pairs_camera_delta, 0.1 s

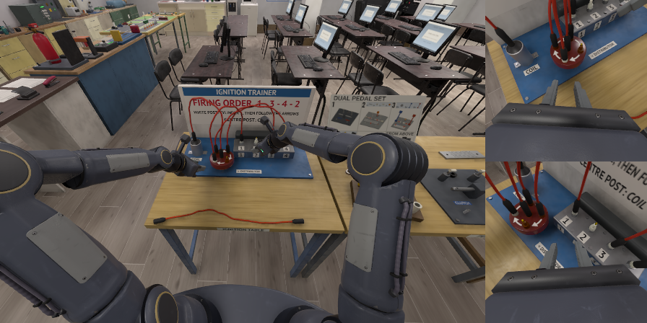R 65 -61 814, -43 14 89, 67 -62 42, 35. L -176 16 746, 33 9 94, 80 50 -33, 31. Base. Head 5 45. Camera 1469, 0 -71 -71

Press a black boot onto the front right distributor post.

R: position x=+19 y=+29 z=-27 rotation rx=-4.1 ry=+2.9 rz=-9.2 | L: position x=-19 y=+19 z=-18 rotation rx=-6.1 ry=-2.5 rz=+7.4 grip=+3 | base forward=+0 left=+0 turn_left=+0.0
